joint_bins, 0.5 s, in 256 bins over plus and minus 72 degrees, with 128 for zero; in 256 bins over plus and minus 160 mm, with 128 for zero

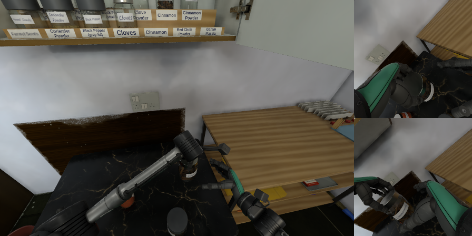R joints -25 37 -15 116 0 1 106, 399 -128 972, 41 88 -23, 91 -42 1, 96, tips 15 -14 122, 21 108 123, 4 108 125, -13 109 121, -28 105 101. L joints 34 9 -55 106 3 -96 52, 435 -49 1009, 0 1 -100, -100 6 0, 65, tips 16 -9 125, 21 -90 125, 4 -90 125, -13 -83 121, -28 -84 109. Torso joints 393. Base. Head 0 36. Camera 94 0 1468, 81 0 -59, 0 -100 0

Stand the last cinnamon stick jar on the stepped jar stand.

128 128 128 127 114 128 141 255 128 128 128 128 128 128 128 128 128 128 128 128 128 128 128 122 124 133 127 122 129 122 133 127 129 128 128 128 128 128 128 128 128 129 128 128 128 128 140 128 128 128 128 128
